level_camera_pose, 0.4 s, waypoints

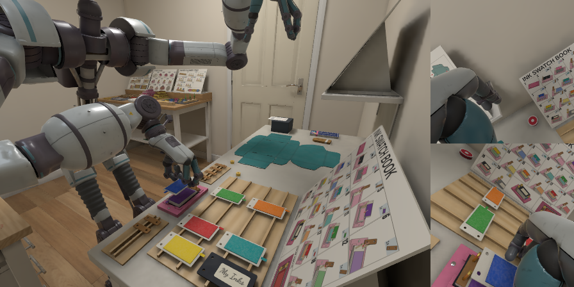R -114 352 565, -1 100 -2, 84 0 -55, 26, tips 23 26 133, 24 91 136, 9 54 85. L 167 -84 717, 0 100 0, -84 0 54, 119, tips 22 14 152, 30 -130 154, 6 -130 154. Base. Camera 412, -1 36 93, 100 2 0
R472588391499600498584500445026t500500500i500500500m500500500 L542479429500600500416500554119t500500500i500500500m500500500 B500500500

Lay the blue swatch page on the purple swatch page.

R473590393500600498583499445012t500503499i501496498
